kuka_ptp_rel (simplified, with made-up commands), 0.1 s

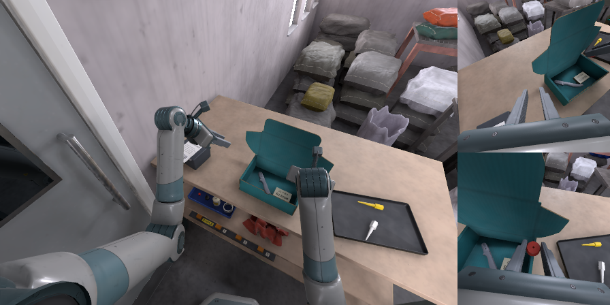R joints 9 -1 -15 124 -21 -98 25, 589 -214 123, 61 -23 -76, -34 -94 1, 36. L joints 26 -3 3 110 28 -103 -35, 669 108 189, 46 -50 -73, -73 -68 0, 30. Torso joints 856. Base. Camera 133 12 739, 66 10 -75, 14 -99 0

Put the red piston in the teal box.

R: PTP_REL {A1 -0.33, A2 -0.14, A3 -0.52, A4 -2.27, A5 0.83, A6 2.68, A7 0.20}
R: GRIP(28.4)
